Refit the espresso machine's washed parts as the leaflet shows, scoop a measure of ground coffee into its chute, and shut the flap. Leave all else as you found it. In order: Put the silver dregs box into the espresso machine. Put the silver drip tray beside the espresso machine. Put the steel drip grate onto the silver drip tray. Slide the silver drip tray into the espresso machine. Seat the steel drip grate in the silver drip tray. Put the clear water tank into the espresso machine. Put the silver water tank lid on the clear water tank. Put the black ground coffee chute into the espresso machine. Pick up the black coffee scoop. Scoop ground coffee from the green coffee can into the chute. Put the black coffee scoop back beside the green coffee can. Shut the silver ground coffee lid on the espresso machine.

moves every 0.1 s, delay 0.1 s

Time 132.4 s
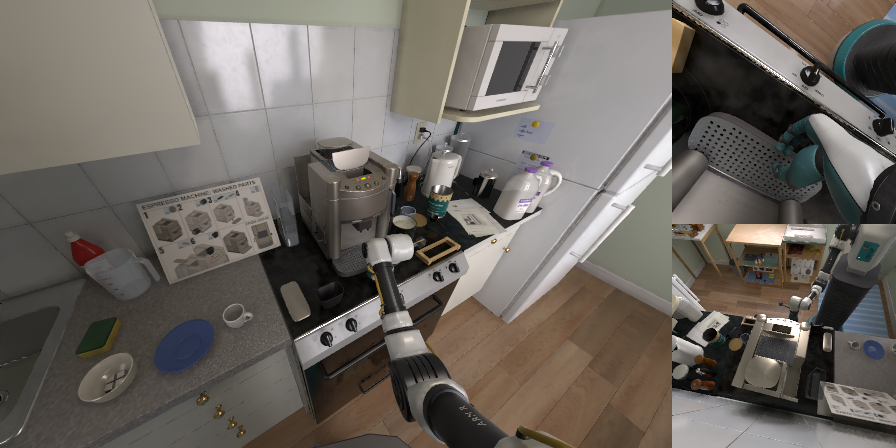C538 R530655394464547581520588457017t515531624i523562625m506563625r490540566l479539559e534625286

R495501503m501500500
R495501504i501501501
hold
Rm500501501
hold
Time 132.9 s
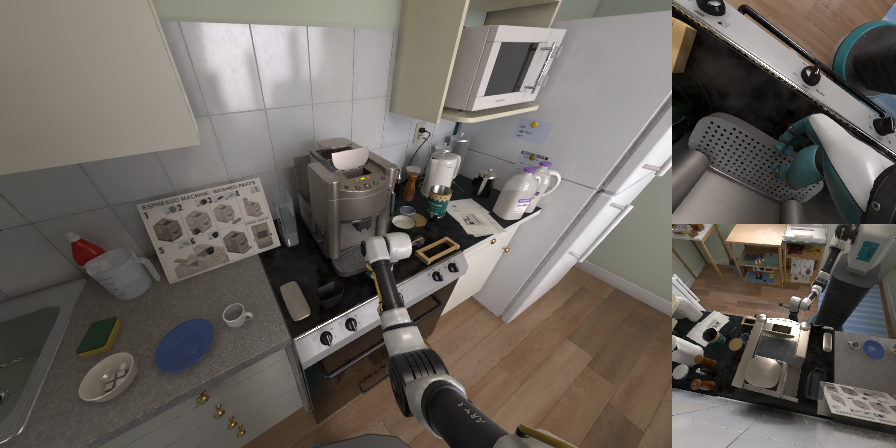C538 R530655396465548580520588456017t515531624i524562625m507562625r490540566l479539559e533624288

hold
R499499496502498500500t500488500i501515501m500515500
R502498491502497498500t500476500i501527500m499525500
R505498489503493493500t500466500i499540498m499543497
R506495492505488489500t501474500i498524499m500530498
R506494494506486487500i499510500m500514500
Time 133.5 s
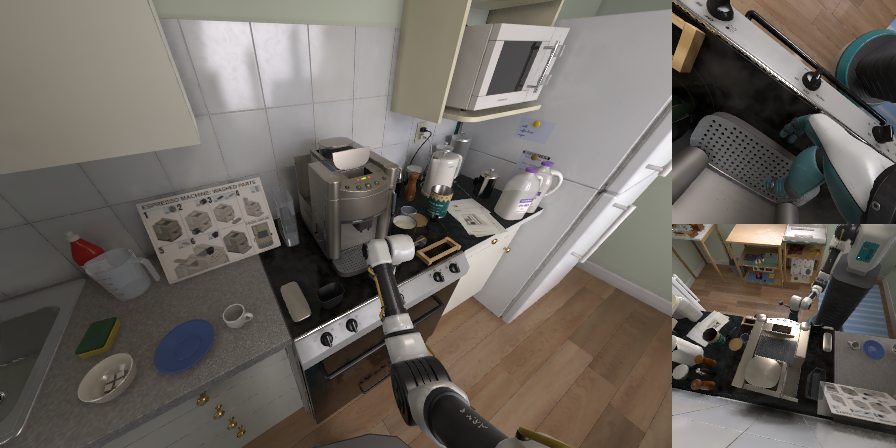C538 R532654392462547580528588461079t515502625i524597625m506596625r490540566l479539559e534626284

R506496496505486486500t500493499i500502500m501504500
R505496498505486485500m501501501
R504495498506486485500i500501500m500500501
R504496498506486486500m500499500
R504495497506486486500
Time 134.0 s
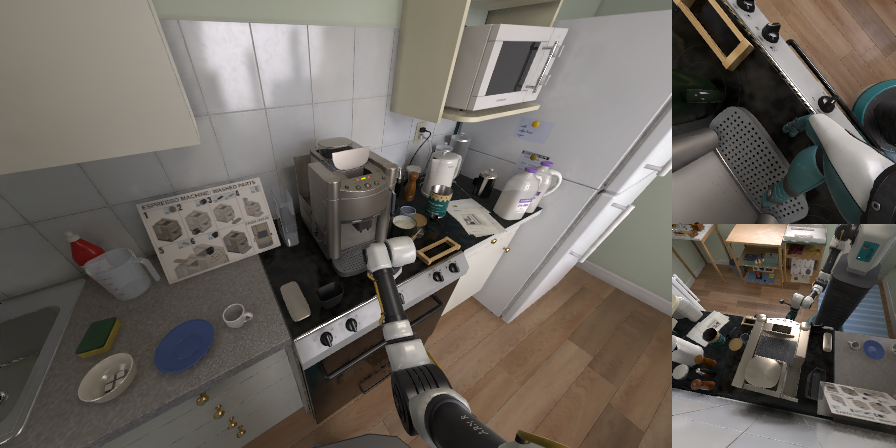C538 R535651392455550574556580479096t515491624i524603625m506604625r490540566l479539559e534628282

R505495498505486486500m500499500
R505495498505486486500
R505495498505486486500
R504496498506486486500
R504496499506486486500
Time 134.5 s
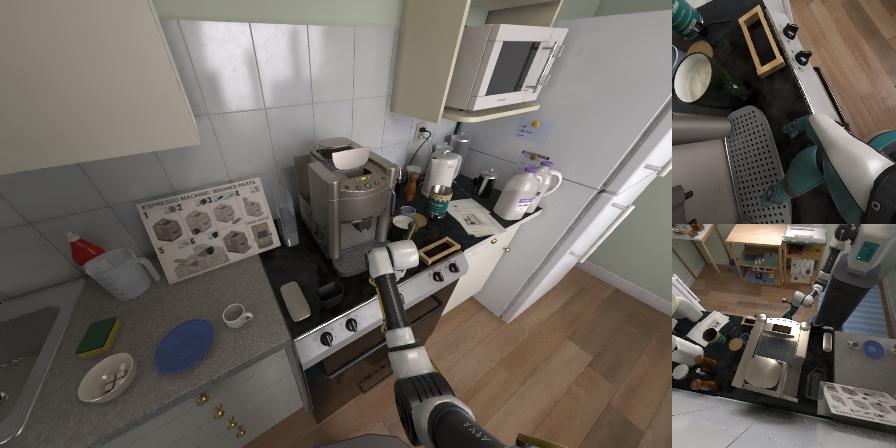C538 R538649391450555567575566502096t515491624i524602625m506603625r490540566l479539559e535630279

R504497500506486486500
R504498502506486486500
R504499504505486486500
R504500506505486486500
R503500507506486486500
